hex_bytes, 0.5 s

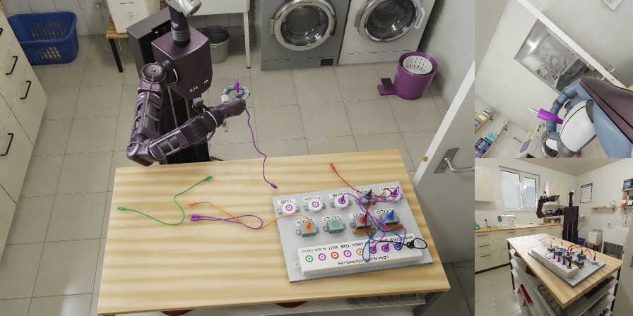R -21 917 983, 18 -8 98, 98 0 -18, 2, tips 15 28 90, 17 47 91, 6 38 52, -9 36 47, -18 35 42. Base. Camera 1427, -2 79 61, 100 3 0

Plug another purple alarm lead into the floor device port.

5DC7F97D3800800800FFF800800800800800800800800800800800800800800800800800800
